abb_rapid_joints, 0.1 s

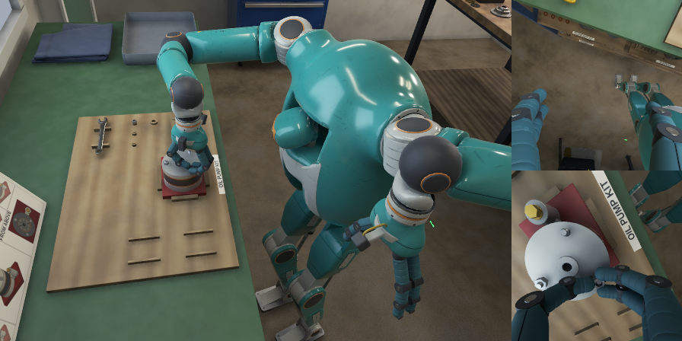R joints 77 49 -56 118 83 -101 -53, 383 -105 88, 0 0 -100, -72 69 0, 0, tips 0 -11 129, 12 6 130, -12 7 131. L joints 95 128 -61 134 -57 96 -59, 233 399 265, 1 0 -100, 0 -100 0, 126, tips 0 75 145, 12 -74 147, -12 -74 147. Torso joints 471. Base. Camera 602 619 822, -36 -62 -69, -90 43 7
T_ROB_R: MoveAbsJ [77.3,48.6,-56.2,118.5,83.3,-100.6,-53.4], vmax, fine, tool0;
T_ROB_R: g_MoveTo 0.4;
T_ROB_R: Set_thumb [0.0,-10.7,128.6];
T_ROB_R: Set_index [11.5,6.2,130.1];
T_ROB_R: Set_middle [-11.5,7.4,130.5];
T_ROB_L: MoveAbsJ [94.8,128.4,-60.9,133.5,-57.3,96.4,-58.6], vmax, fine, tool0;
T_ROB_L: g_MoveTo 126.1;
T_ROB_L: Set_thumb [0.0,75.1,145.4];
T_ROB_L: Set_index [11.5,-74.0,146.6];
T_ROB_L: Set_middle [-11.5,-74.0,146.5];
Set_torso [471.1];
Set_base [0.0,0.0,0.0];

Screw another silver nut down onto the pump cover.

T_ROB_R: MoveAbsJ [77.6,49.2,-56.6,118.4,84.0,-99.8,-26.5], vmax, fine, tool0;
T_ROB_R: g_MoveTo 0.0;
T_ROB_R: Set_thumb [0.0,-5.3,125.7];
T_ROB_R: Set_index [11.5,2.3,128.1];
T_ROB_R: Set_middle [-11.5,1.4,127.5];
Set_base [0.0,-0.1,0.0];
